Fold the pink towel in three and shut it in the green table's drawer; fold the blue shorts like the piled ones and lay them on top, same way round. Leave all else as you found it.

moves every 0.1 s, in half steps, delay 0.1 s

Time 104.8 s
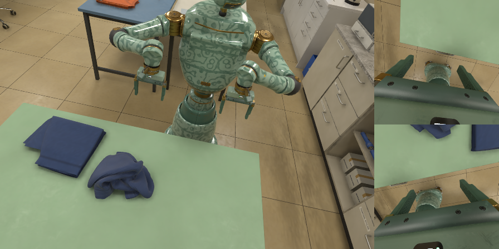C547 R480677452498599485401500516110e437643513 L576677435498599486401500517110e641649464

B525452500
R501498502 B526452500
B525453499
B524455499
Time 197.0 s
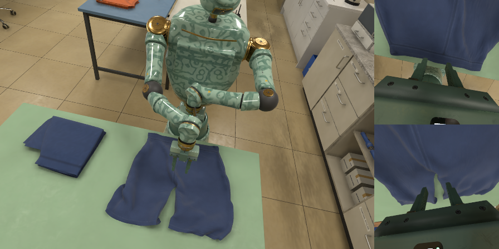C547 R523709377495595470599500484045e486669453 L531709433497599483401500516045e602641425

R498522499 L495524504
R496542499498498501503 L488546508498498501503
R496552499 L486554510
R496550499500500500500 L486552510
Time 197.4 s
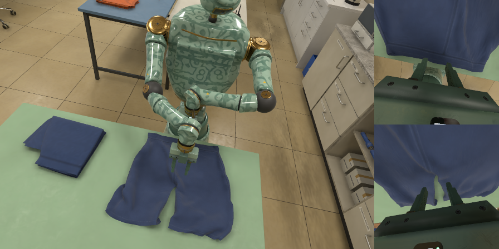C547 R522714377495595470599500485048e486671454 L530714433497599483401500515048e600645425

R496548499 L488554510
R496548501 L488552510
R498544501 L493544506
R500540500 L497536503
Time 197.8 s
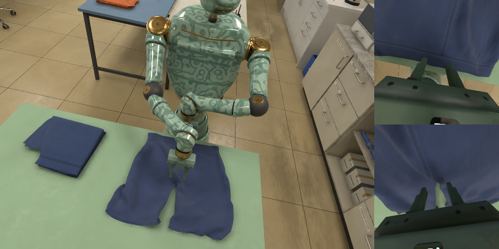C547 R521725377495595470599500485048e487673455 L527726435497598483401500515048e596653428

R500536500 L501532502
R499534502 L500530500
R501520502 L500520500
R501506502
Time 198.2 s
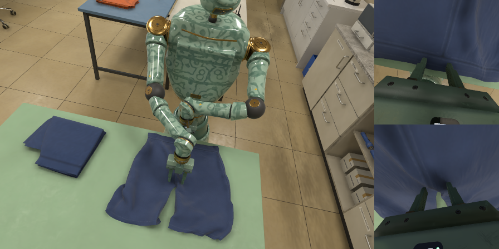C547 R521733377495595470599500484048e489674456 L527734435497598483401500515048e596658429

hold
hold
R500500500
hold
hold
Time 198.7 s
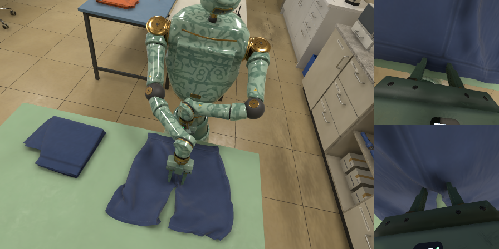C547 R521734377495595470599500485048e489674456 L527734435497598483401500515048e596659430

R500502500 L500502500
R500506500 L500506500
R499506498 L500506500
R499506498 L500506500
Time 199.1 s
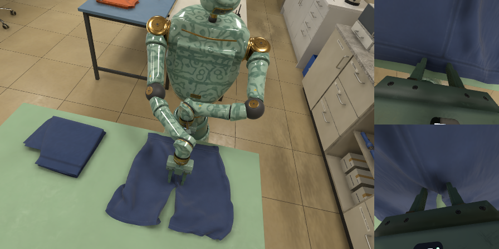C547 R521735376495595469599500485048e489674456 L527735435497598483401500515048e596659430

R499506498
L502506499499500498503
L502506499499500498503
R498506501500500500496 L500506500500500500494
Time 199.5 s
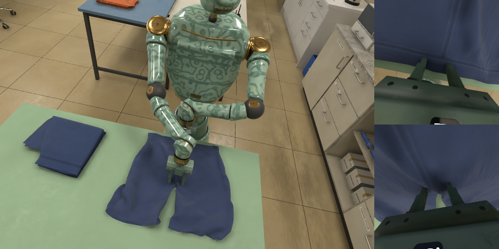C547 R521735376495595469599500485048e490673456 L527735435497598482401500515049e596659430

L500506500
hold
R498508501
R498508501501500502494 L502504499501500498496
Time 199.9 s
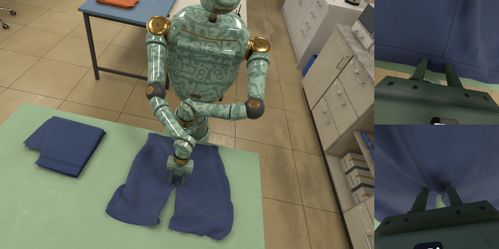C547 R521735376496595469599499485045e490674456 L527735435496598482401499515043e596659430

hold
R496506501 L502506499
hold
R496508501501500502495 L502506499499500498494
hold
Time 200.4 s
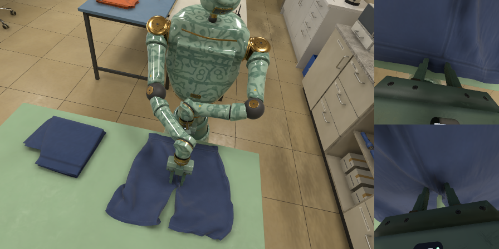C547 R522735376496595469599500485039e490674456 L527735435497598483401499515040e596659430

hold
R496506501
R496506501502500499495 L502506499499500498495
R496508501
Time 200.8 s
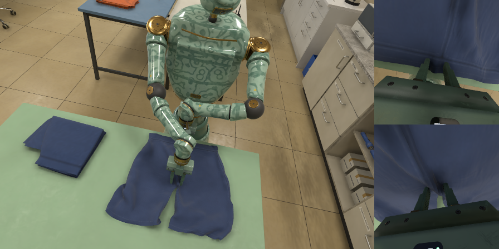C547 R522735376496595469599500485030e490674456 L527735435497598483401500515030e596659430

hold
hold
R496506501501500502495 L502506499500500500495
hold
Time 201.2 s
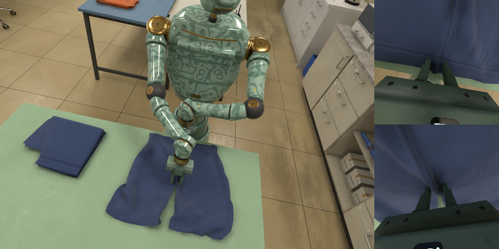C547 R521735376496595469599499485025e490674456 L527735435497598482401500515025e596659430

R496508501
hold
R496508501501502502494 L502506499501500498494
hold
hold
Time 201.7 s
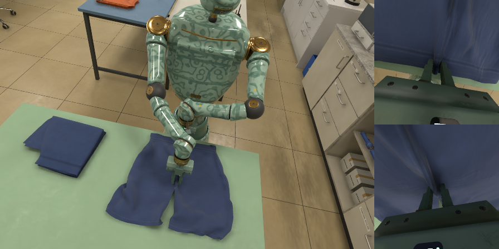C547 R521735376496595469599500485020e490674456 L527735435497598483401499515019e596659430

hold
R496508501502500499495 L502506499499500498495
hold
R496506501
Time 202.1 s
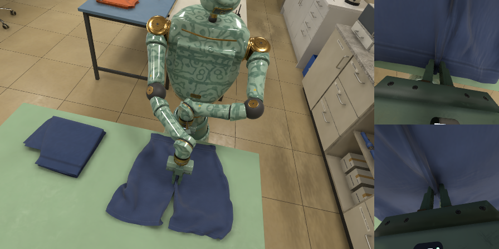C547 R521735376496595469599499485015e490673456 L527735435497598483401500515015e595659430

R498506501501500502500
R498508501501500502492 L504506499500500500493
R498508501500500500492 L504506499500500500493
R496508501500500500500 L502506499500500500494
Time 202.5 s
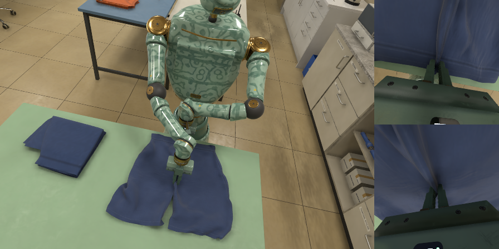C547 R521735376495595469599500485008e490673456 L527735435497598482401499515011e596659430

L502508499499500498494
L502506499499500498495
L502506499501500498495
L502506499502500499495
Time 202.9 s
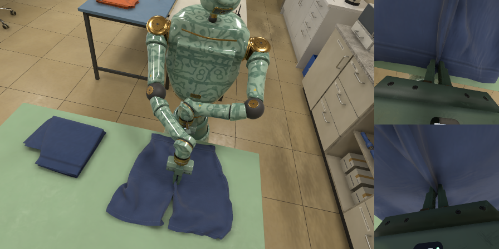C547 R521735376496595469599500485007e490674456 L527735435497598482401500515010e596659430

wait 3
R496506501 L502508499
hold
R498508501 L502506499
hold
hold
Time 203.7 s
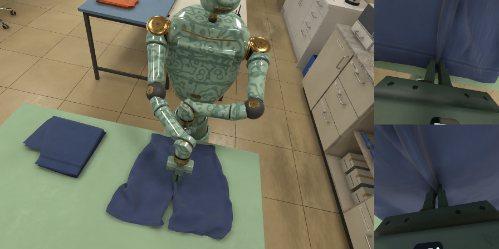C547 R521735376495595469599500485007e490674456 L527735435497598483401499515010e596659430

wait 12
R498506501
hold
R498508501
hold
hold
hold
hold
hold
R498506501
hold
R498508501
hold
hold
hold
hold
hold
hold
R498506501
hold
R498508501
L502504499
L502506499
hold
hold
R498506501
hold
R498508501
hold
hold
hold
hold
R498492501 L502490499
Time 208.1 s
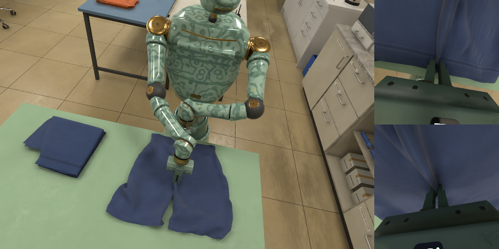C547 R521735376495595469599500485007e490673456 L527735435497598483401499515010e596659430

R498476501 L501474498499502498500
R498464499 L499464498
R500458500 L500460500
R501452498 L500452500
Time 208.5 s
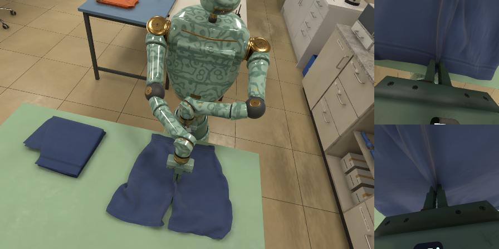C547 R521731376495595469599500485006e488673456 L527731435497598482401500516010e596656429

R499446496 L499446498
R498444499502500501500 L499444498
R498444499 L498444499
R501444498 L498444499
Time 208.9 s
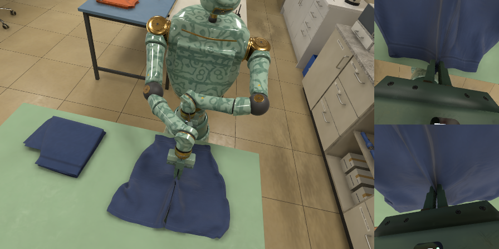C547 R521720375495595470599500485006e487671454 L527720434497598482401500516010e597648426

R501444498 L499444498
R499442498 L499444498
R499442496 L499444496
R499444498 L499444498
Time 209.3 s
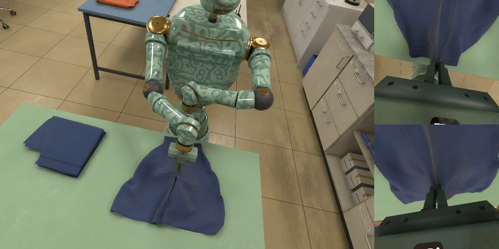C547 R521708375495595470599500485006e487667452 L527708434497598482401500516010e597639425

R499444498 L499444498
R499444498 L499444498
R499442498 L499444498
R499444498 L499444498e504466501
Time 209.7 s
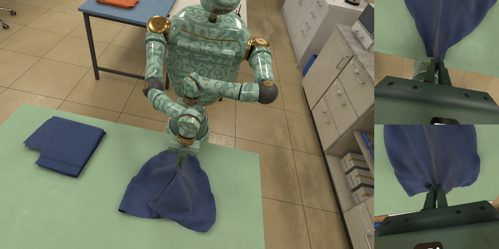C547 R520696374495595470599500485006e487663450 L527696433498598482401501516010e597630424

R499444496 L499444498
R499444496 L499444498
R499442498 L499442498502498499500
R499442498 L500442500
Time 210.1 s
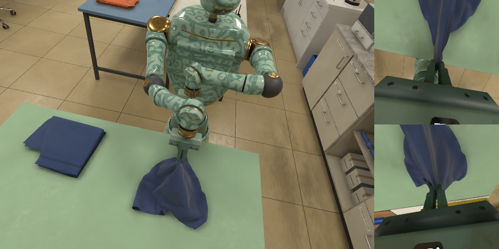C547 R520684373495595470599500485006e488657448 L527684432498598482401501516010e598622425

R501444498 L499444498
R501444498 L499444498
R499442498 L499444498e506468507
R498442499e504474499 L500444500e504472507
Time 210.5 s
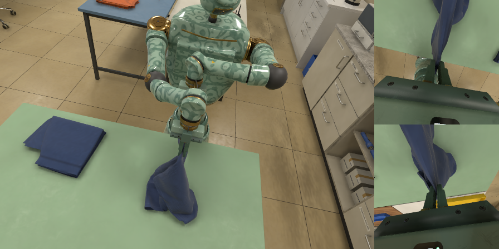C547 R520672372495595470599500485006e490649446 L527671432498599483401501516010e598612427

R499442498e507462494 L500444500
R499444498 L499444498500500500500
R499442498498502501500 L499444498
R501468502 L501468502
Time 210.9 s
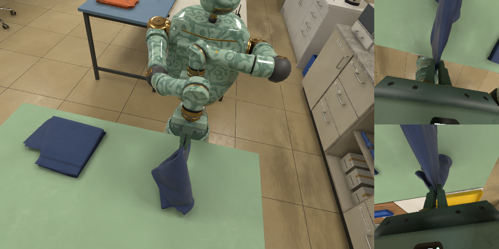C547 R520659372495595470599500485006e492641444 L526659431498599483401501516010e599605429

R500488500
hold
hold
hold
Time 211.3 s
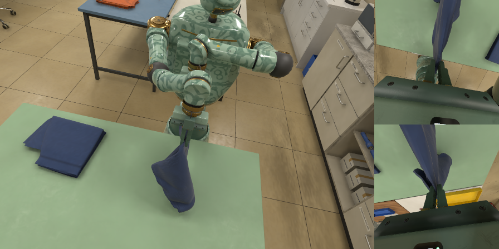C547 R520656372495595470599500484006e492638444 L527655431498599483401501516010e599603430

hold
R501496502 L501498502
L501498504
R501496502
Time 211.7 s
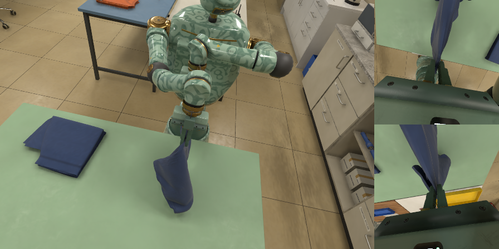C547 R520655372495595470599500484006e492638444 L527655431498599483401501516010e599603430

hold
hold
hold
hold
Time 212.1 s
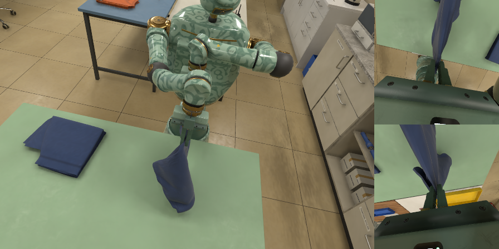C547 R520655372495595470599500484006e492638444 L527655431498599483401501516010e599602430

hold
hold
hold
hold
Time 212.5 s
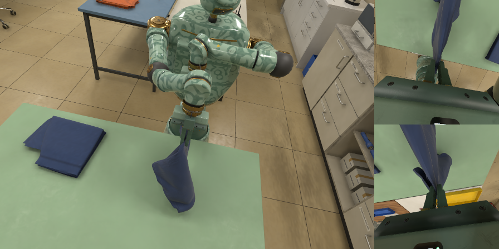C547 R520655372495595470599500484006e492638444 L527655431498599483401501516010e599602430

hold
hold
hold
hold
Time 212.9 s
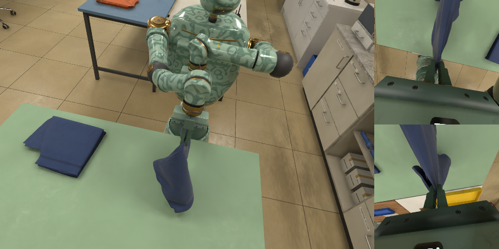C547 R520655372495595470599500484006e492638444 L527655431498599483401501516010e599602430

R500516508
R502534514502500499500
R503542516
R502540514502498499500
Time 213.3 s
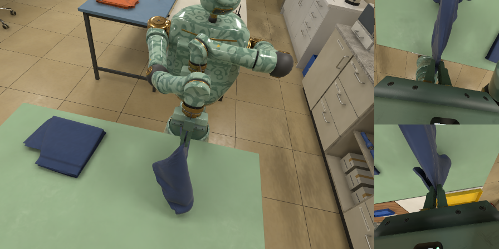C547 R520659373495595470599500484006e491642444 L527655431498599483401501516010e599602430

R503542516502498499500
R502538514504500499540
R501524510502500499540
R501508504500500500540
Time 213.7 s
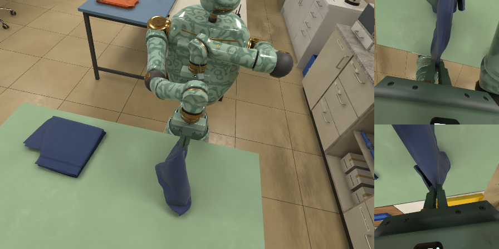C547 R521668376496596472599500485007e489649446 L527655431498599483401501516010e599602430

R501500502500500500512
hold
R500492500
R499488498
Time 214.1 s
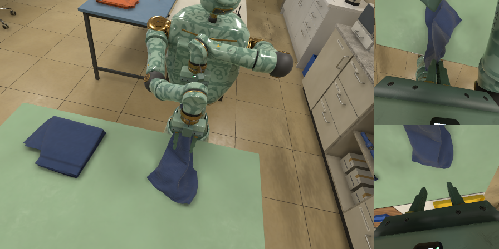C547 R521669376496596473599500485050e489650446 L527655431498599483401501516005e599602430

R499486498
R498484499 L500498500498500501490
R485468500496504495500e476480495
R474452504495506489500e457476494 L499498502500500500500
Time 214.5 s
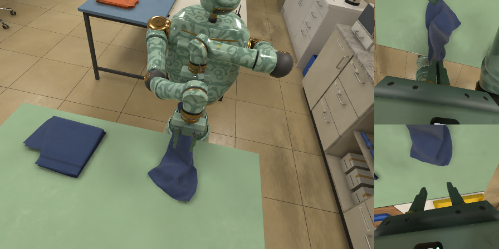C547 R520667376496596473599500485050e490648445 L527655431498598483401501516005e599602430

R468442503494508487500e453474497
R466446504495508485503e449474498
R457468509499512482500e435486505
R446494516502516479500e420500513
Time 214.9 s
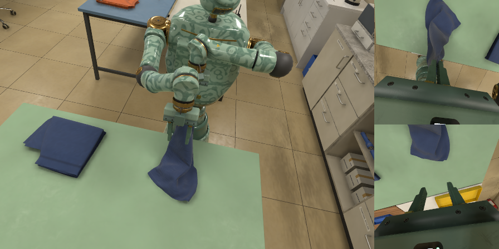C547 R514656376503595469597490480053e480643444 L526655432498598483401501516005e599602430

R439508520504518478500
R440508522506520477503 L501498502
R442508521506520477500
R444508521506518477503
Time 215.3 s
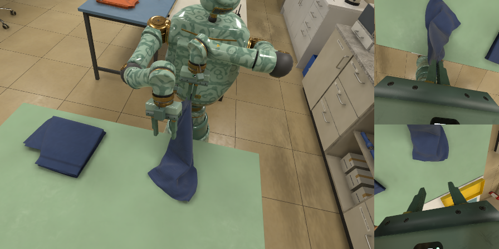C547 R502656380515594470591475467056e464645448 L526655432498598483401501516005e599602430

R441508519506518477500
R439506520504518478500
R442506521504518478500
R444506521506518477504
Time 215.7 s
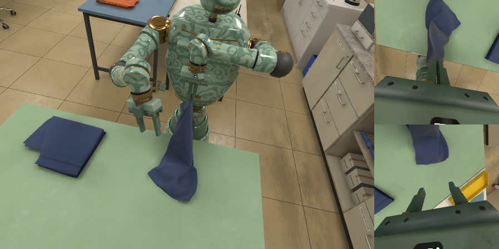C547 R489658384526592470580462454059e451650454 L527655431498598483401501516005e599602430

R442508521506518477500
R442508521506518477500e462526534
R441508519504518478500
R443508519504518478505
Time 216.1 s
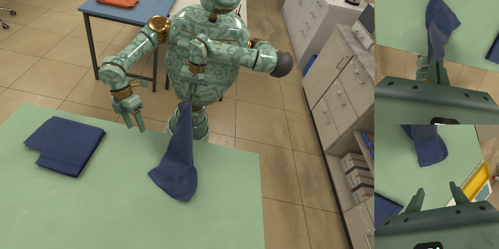C547 R476659389537587469566451442063e441654462 L527655431498598483401501516005e599602430

R442506521506518477500
R442506521506518477500
R442508521504520478500
R445508520505518480500
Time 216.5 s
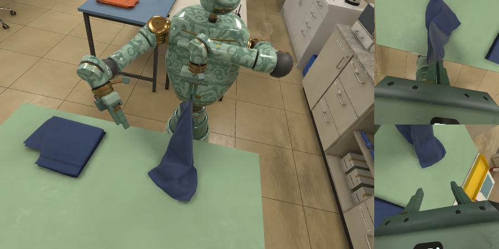C547 R463661393548581466548444433068e434658470 L527655431498598483401501516005e599602430

R466504512502510487500
hold
hold
hold
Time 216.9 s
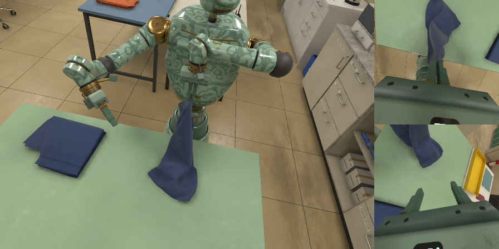C547 R456662395553577463536441428068e430660475 L526655432498598483401501516005e599602430

hold
hold
R501498502
R501492502 L501492502e501488504
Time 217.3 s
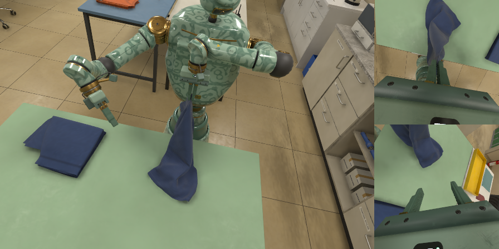C547 R456662395552577463537441428068e430660475 L527655431498598483401501516005e599602430

R501484502e495478506 L501482502e501466512
R501474504e492462509 L501472502e503448518
R499466504e493454510 L501466504e502442520
R499456502e497446509 L501456502e502438520
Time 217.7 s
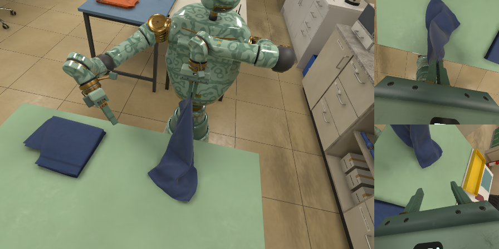C547 R456659395552577463537441428068e429656476 L527652432498598483401501516005e600596432

R501450502e498442507 L501448502e502436520
R501446502e497440505 L501444502498500501500e502434522
R501452502e499448504 L501452502e501444518
R501458502e501454504 L501456502e502450514
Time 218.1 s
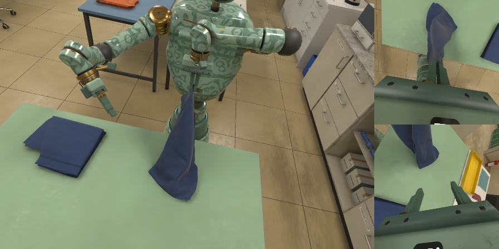C547 R456648396552577463537441428068e428643478 L527642432498598482401501516005e600582437

R500464500e504456505 L502462499e501456510
R500460500e504454505 L500460500e501454510
R501456502e503452503 L501456502e500452513
R501458502e503454503 L501456502e501452512
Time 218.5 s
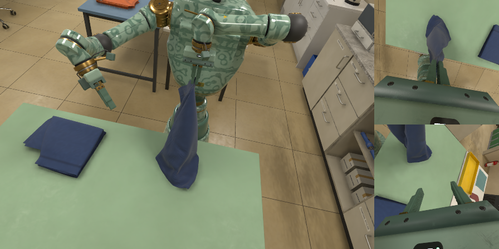C547 R456640395552577463537441428068e429633478 L527633432498598482401501516005e600572439

R502460501e503454503 L501458502e501454510
R502460501e503454503 L500458500e500454508
R501456502e503452503 L500456500e501452510
R501456502e502452501 L502454501e501450510
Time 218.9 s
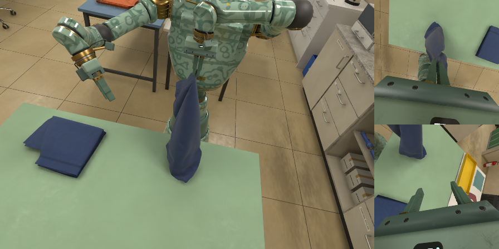C547 R456631396552577463537441428068e429623479 L526624432498598482401501516005e600562441

R500454500e502452501 L502452501e501452510
R500458500e502456501 L500456500e500456508
R501462502e502460501 L500462500e500458506
R501462502e502458501 L501460502e500456506
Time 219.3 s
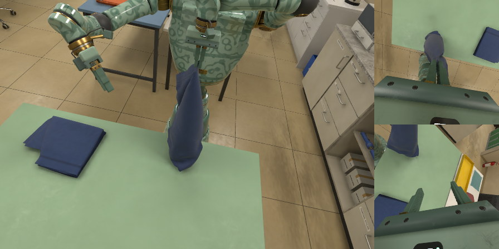C547 R456621395552577463537441428068e430613479 L527615432498598482401501516005e600552443

R501460502e502456501 L501458502e500454506
R501458502e502454501 L501456502e500454506
R500458500e502454501 L500456500e500454506
R500458500e501454502 L500456500e500452506
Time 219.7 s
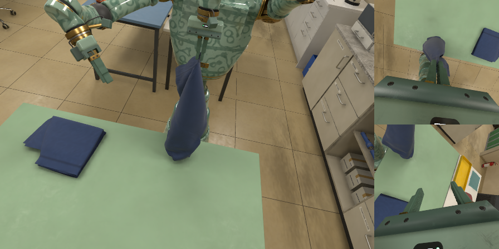C547 R456613396553577463537441428068e430603480 L527606432498598482401501516005e600542445

R501456502e501452502 L500454500e500452506
R501456502e501454502 L501454502e500452506
R501462502e501458502 L501462502e499456504
R500470500e501464502 L502470501500500500500e499460502
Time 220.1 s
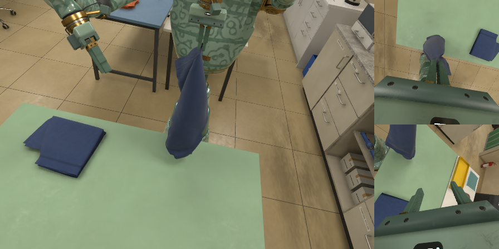C547 R456604395552577463537441428068e431593480 L526597431498598482401501516005e599532446

R500480500e501474502 L502478499e499470502
Le499484502
hold
L501496502
